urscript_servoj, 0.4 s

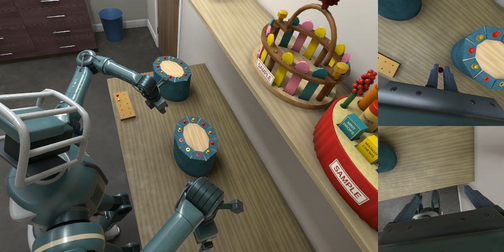R joints -14 140 38 92 -41 100 -151, 385 -288 413, 0 0 -100, 0 -100 0, 110. L joints 121 63 -108 116 -92 87 -109, 455 300 220, 31 12 -94, 33 -94 -1, 13. Torso joints 345. Base. Camera 263 -437 1080, 26 56 -79, 94 -33 7
servoj([-0.2403, 2.4379, 0.6582, 1.5990, -0.7122, 1.7467, -2.6272]) # right
rq_move(0) # right
servoj([2.1100, 1.1045, -1.8832, 2.0294, -1.6060, 1.5157, -1.9110]) # left
rq_move(224) # left
set_torso([0.345])
set_base([0.000, 0.000, 0.0000])

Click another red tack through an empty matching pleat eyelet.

servoj([-0.2405, 2.4363, 0.6576, 1.6007, -0.7126, 1.7454, -2.6270]) # right
servoj([2.0490, 0.8010, -1.8511, 1.8970, -1.5670, 1.4417, -1.8462]) # left
rq_move(255) # left
set_base([0.000, 0.000, -0.0003])
